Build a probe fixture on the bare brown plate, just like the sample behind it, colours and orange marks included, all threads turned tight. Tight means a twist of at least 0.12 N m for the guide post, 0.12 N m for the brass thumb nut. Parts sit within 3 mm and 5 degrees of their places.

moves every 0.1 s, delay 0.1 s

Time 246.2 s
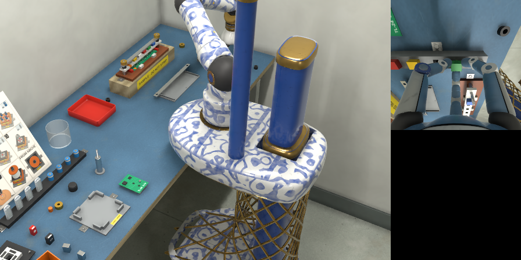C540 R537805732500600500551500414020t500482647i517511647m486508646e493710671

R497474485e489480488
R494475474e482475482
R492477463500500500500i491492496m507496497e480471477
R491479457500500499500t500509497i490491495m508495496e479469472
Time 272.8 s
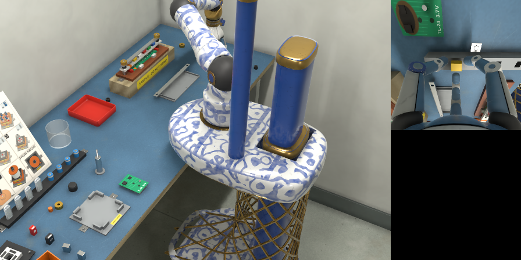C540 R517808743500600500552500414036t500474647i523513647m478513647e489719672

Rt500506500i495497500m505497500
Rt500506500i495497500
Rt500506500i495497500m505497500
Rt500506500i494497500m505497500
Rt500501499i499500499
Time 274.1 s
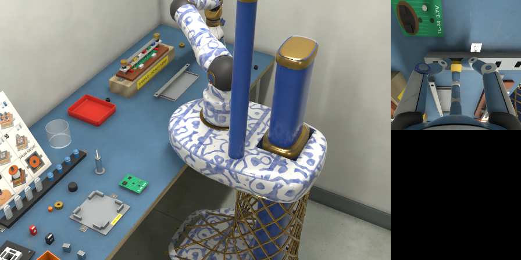C540 R517808743500600500552500414021t500482647i517511647m485508646e489719672

hold
R500499499
R500495499
R500488499
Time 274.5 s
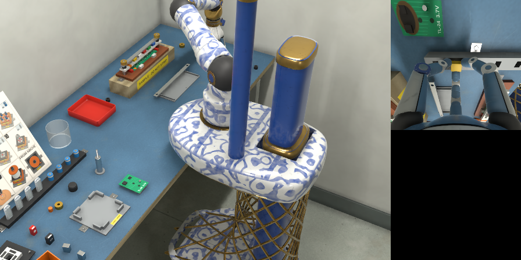C540 R517808743500600500552500414021t500482647i517510647m485508646e489718672

R500480498
R500475495
R499474483500499500500
R498475469
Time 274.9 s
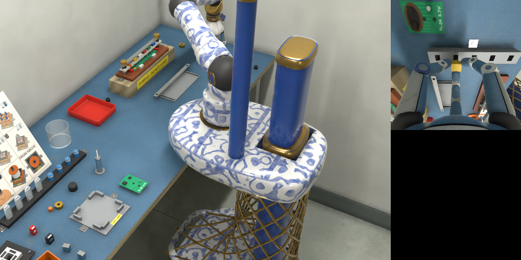C540 R517799741500600500552500415021t500482647i517510647m485508646e486710668

R497477458t500508497i490492495m508497496e477468474
R498481451t500509497i489491495m510496496e477468470
R498487448t500510496i488490494m511495495e479470468
R498491446499499499500
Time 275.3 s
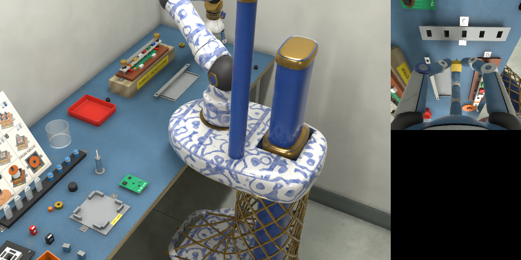C540 R517791726500600501552501415021t500482647i517510647m486509646e479700659

R497496446
R497499446499499499500
R498500446
R497500446499499499500e491479468
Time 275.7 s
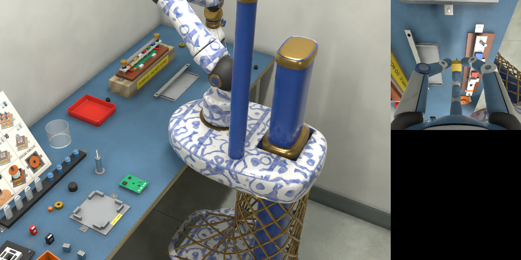C540 R516789700500600502553502415020t500482647i518510647m486509646e473685642

R496500445e492480466
R495503447500499499500e495481467
R494511452e497486474
R494517458e498492483
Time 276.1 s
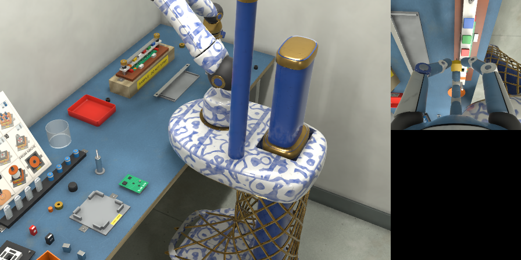C540 R515790678501600503554502416020t500482647i518510647m486509646e471676628

R495519469499499499500e498498493
R496517480e498501500
R498510490e499502502
Rt501509496i489492495m507495496e500501501
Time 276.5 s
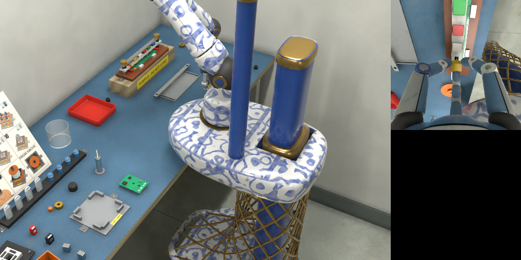C540 R513798666502600503555502417020t500482647i518510647m486509646e471676627

Rt501508496i490492495m506496496
Rm505496497
hold
hold
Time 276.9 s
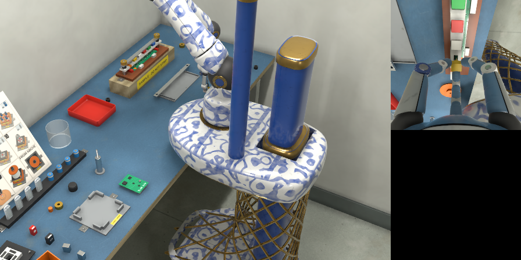C540 R513798666502600503555501417021t500482647i518510647m486509646e471676627

R500501500500501500500
R500503500501502500500
R500507500501503501500
R500510500501503501500
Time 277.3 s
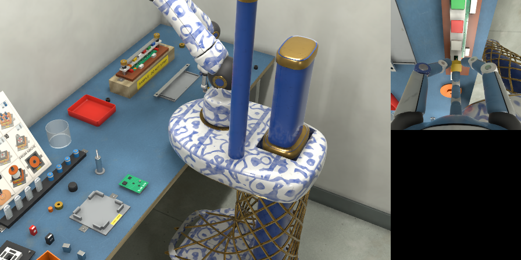C540 R513799666501600503553502416021t500482647i518510647m486509646e471677628

R500510500
R500510500
R500508500
R500506501
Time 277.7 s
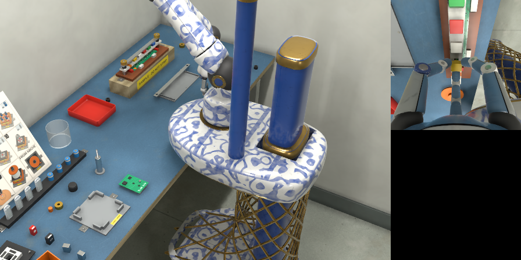C540 R513803666501600504552503414021t500482647i518510647m486509646e470679632

R500504500
R500503500
hold
hold
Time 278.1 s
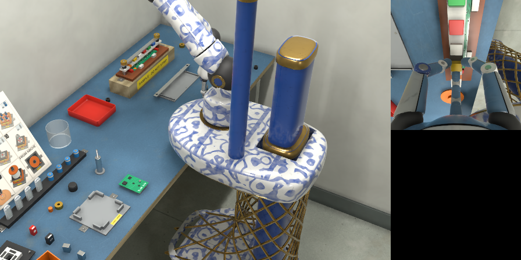C540 R513805666501600504552503414021t500482647i518510647m486509646e470680633

hold
Rt501508497i489492494m505497498
hold
R500500500
R500501500t500506497i493494496m504498498
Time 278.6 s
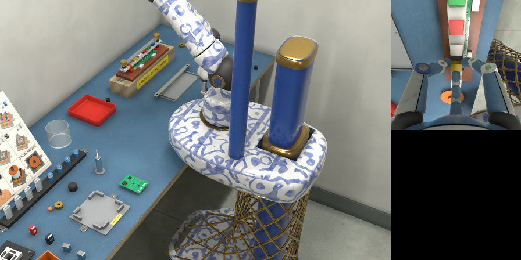C540 R513805666501600504552503414021t500482647i517510647m485509646e470680633

Rt500502499i498498499m502499499
Rt500499500i501500500m500501500
Rt500499500i501500500m499501500
Rt500498500i501501500m498501500
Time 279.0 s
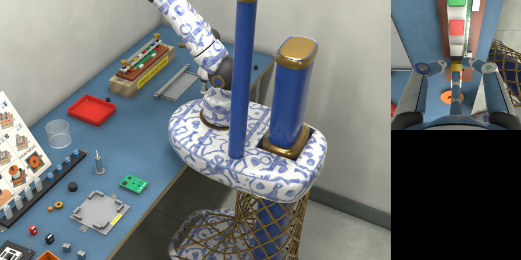C540 R513805666501600504552503414023t500481647i519511647m485509647e470680633

Rt500498500i502501500m498501500
Rt500494500i505503500m495503500
Rt500493500m493503500
Ri503502499m494503500
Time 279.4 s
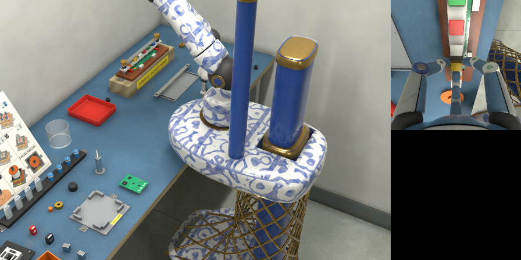C540 R513805666501600504552503414031t500477647i522513647m482511646e470680633

Ri501500499
hold
hold
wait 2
R500494500
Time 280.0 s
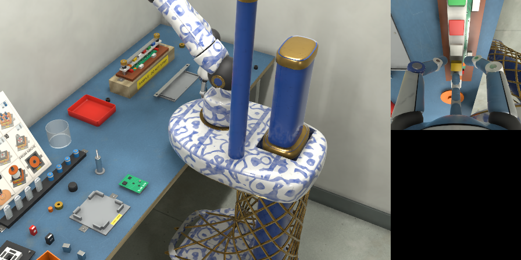C540 R513805666501600504552503414038t500472647i523513646m477513647e470680633

R502488501
R510482506
R520480514499498500500t500504499i498499500m502499500
R532485523499497500500t500506499i496498500m504498500
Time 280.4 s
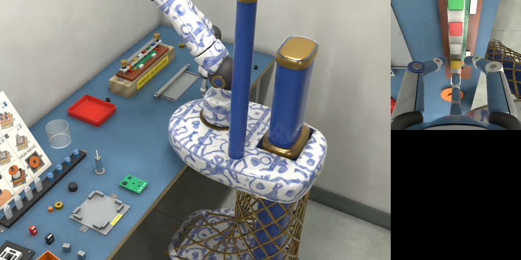C540 R514801667501600504552503415038t500472647i523513646m477513647e472677631

R539494529499496500500e516511533
R541498534499495500500t500501500i499500500m501499500e518516538
R538500537499495500500t500504499i495497498m505497498e520517537
R536500540500496500500t500501500i499499500m501499500e521518536
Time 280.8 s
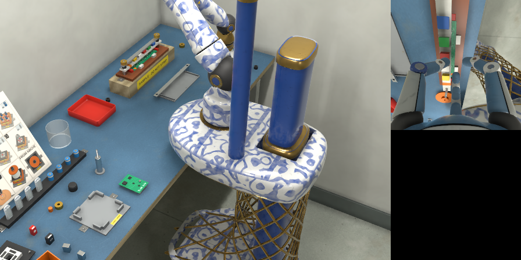C540 R531797681500600502558501418030t500478646i520512646m480512647e481683647

R533500542500497500500t500502499i497498499m503498499
R531500544500497500500t500504499i494497498m506496498
R530500545501497500500t500500501i499500500m501500500
R529502545501497500500t500503500i497498499m504498499
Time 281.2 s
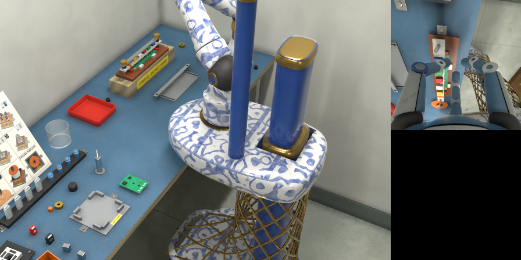C540 R545797699500600500561500421020t500481645i516509645m485509645e491691661

R528503545501497500500t500497501i504502502m496502502
R526507543e525528524
R524511541501498500500
R523515539501498500500
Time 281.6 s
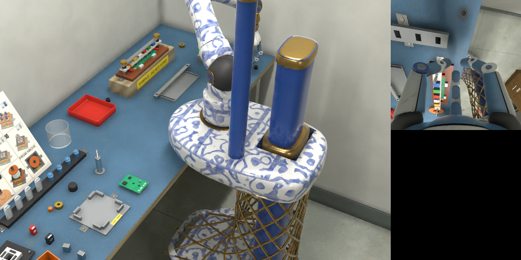C540 R555798715500600500564500423024t500480646i517510646m483510646e499700669

R522516536501498500500
R517514529
R512511521502499500500
R505506511
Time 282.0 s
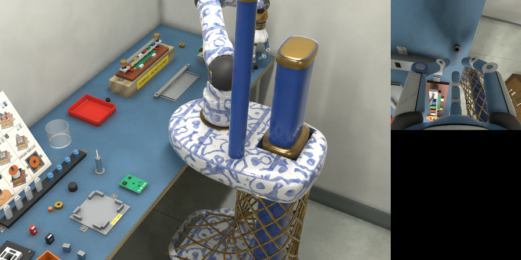C540 R565805731500600499566499425027t500479646i519511647m481510647e513714678

hold
hold
hold
hold
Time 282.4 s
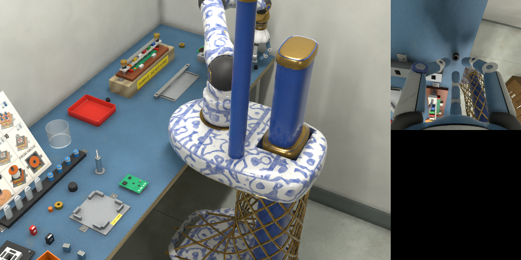C540 R565806733500600500567500425027t500479646i519511647m481510647e514714678

hold
R500499501
hold
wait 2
R499505501
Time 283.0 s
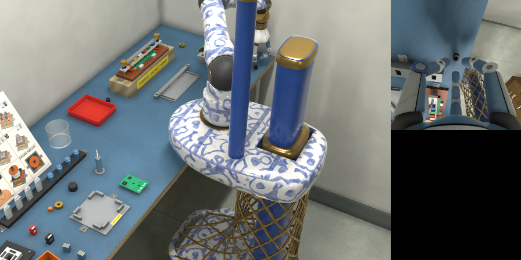C540 R565806733500600500567500425027t500479646i519511647m481510647e514714678

R499511501
R500518501
R501521500
R501518500
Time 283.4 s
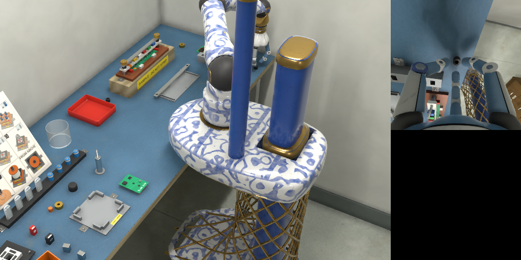C540 R565813734500600500567500425027t500479646i519511647m481510647e515718679

R500511500
R500505500
hold
hold
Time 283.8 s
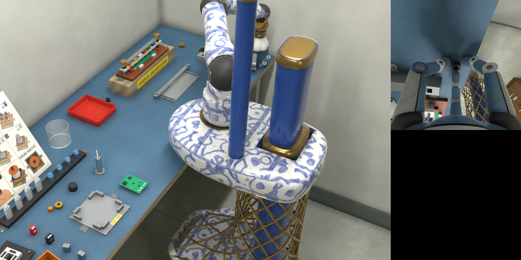C540 R565816733500600500567500425027t500479646i519511647m481510647e515720679

Rt500502500i498499500m503499500
Rt500505500i496498500m505498500
hold
Rt500505500i496498500m505497500
Rt500505500i496497500m505497500
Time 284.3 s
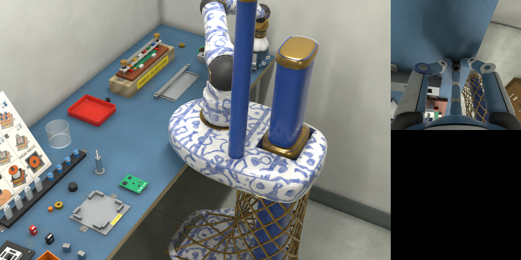C540 R565816733500600500567500425018t500484646i515509647m486508647e515720679

Ri496497500m505497500
Rt500501500i498499499m502499499
Rt500503498i494497497m506496496
Rt500507496i490495494m510494493
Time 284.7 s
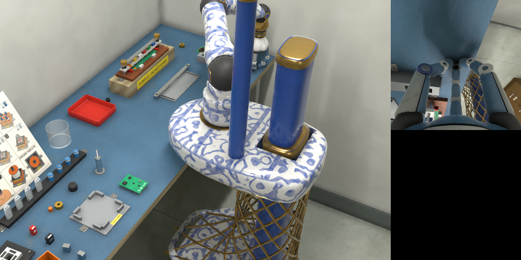C540 R565816733500600500567500425014t500485647i514508647m488507647e515720679

Rt500509495i489494493m511493493
Rt500508496i489494494m511495494
hold
hold
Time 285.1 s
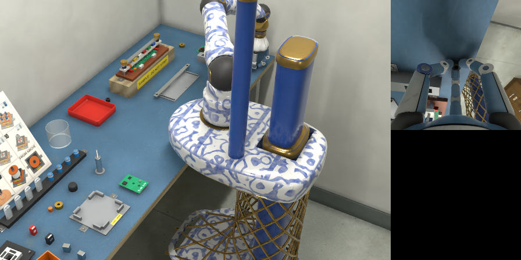C540 R565816733500600500567500425012t500486646i513508646m489506646e515720679

R498494498500499500500
R496487495500497500500
R489479485500491500500e482479493
R483474475500486500500
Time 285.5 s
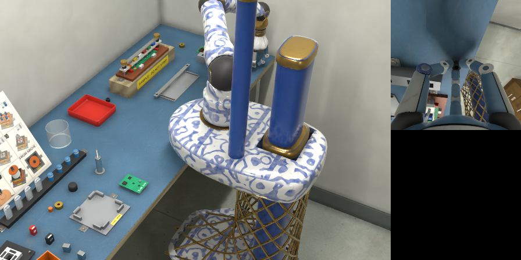C540 R563811731500600501571501430012t500486646i513508646m489506646e512715678

R478471469500482500500
R476471466499479500500
R475472465499478500500
R474474465499476500500
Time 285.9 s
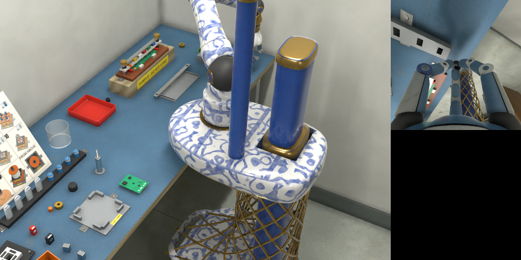C540 R554799717500600501588501453012t500486646i513508646m489506646e501697669

R472479467499472501500e481466473
R470486471499468501500
R470494482499466500500
R472499492499465500500i490493494m511497495
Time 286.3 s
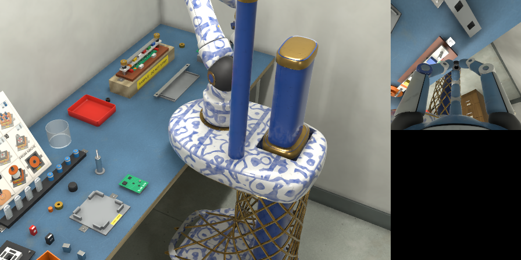C540 R542793705499600502600501495012t500486646i513508646m489506646e495684658

R477504499499470500500
R484506503500478501500
R491504503500489501500
hold
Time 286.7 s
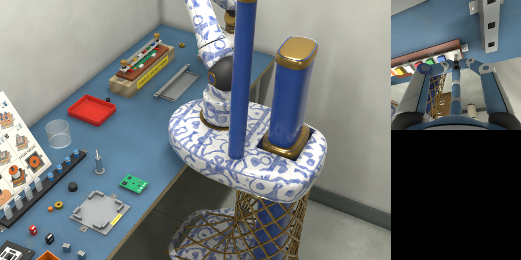C540 R535795705499600501596501528012t500486646i514507646m489507646e494683656

hold
hold
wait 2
Ri489494494m509495495
R501500499
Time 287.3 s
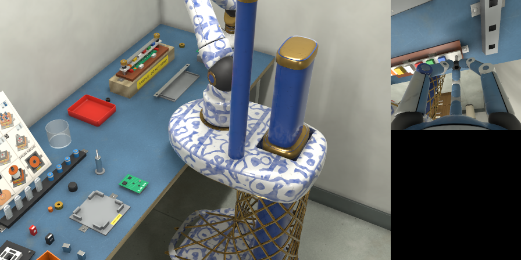C540 R535795705498600501596501528012t500486646i514507646m489507646e494683656

hold
hold
hold
R500502500
R501503499
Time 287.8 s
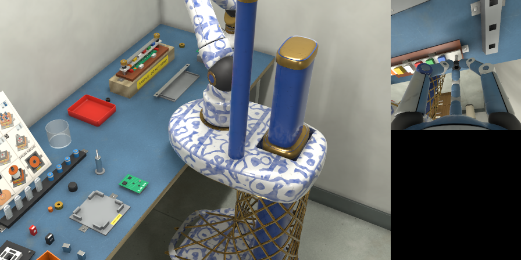C540 R535795705498600501596501527012t500486646i514507646m489506646e494682656

R501505498
R501506498
R501507499
R500506500
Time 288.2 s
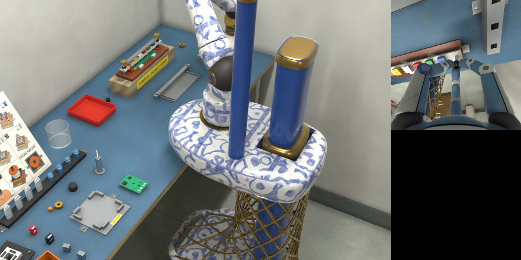C540 R535797704498600501596501527012t500486646i514507646m489506646e495684657

R500505500
R500503500
Rm510497495
hold
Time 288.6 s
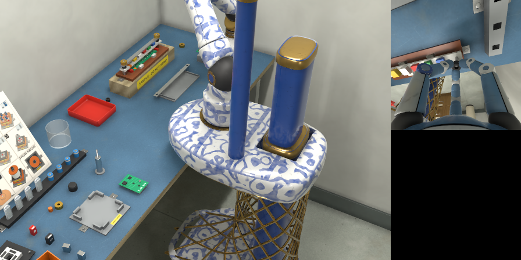C540 R535799705498600501596501527012t500486646i514507646m489506646e495684658

hold
R500502500
R500505500
R500508500
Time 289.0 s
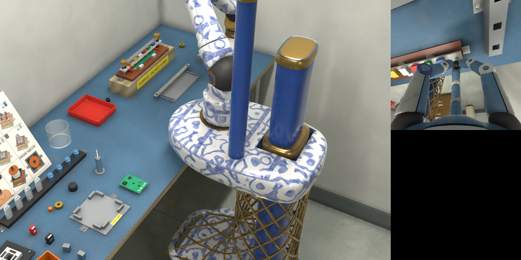C540 R535800704498600501596501527012t500486646i514507646m489507646e495685658

R500510500
R500511500
R500510500
R500507500
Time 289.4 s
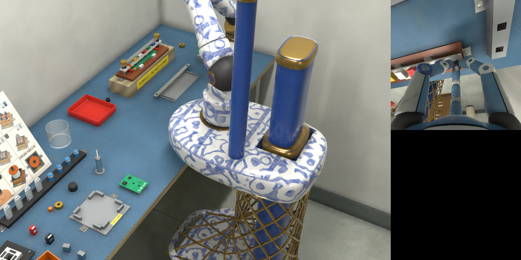C540 R535804705498600500596501527012t500486646i514507646m489507646e495687660

R500504500t500506497i492495496m507497497
Rt500502499i497498499m503499499
Rt500499500i501500500m499500500
Rt500499500i501501500m499501500
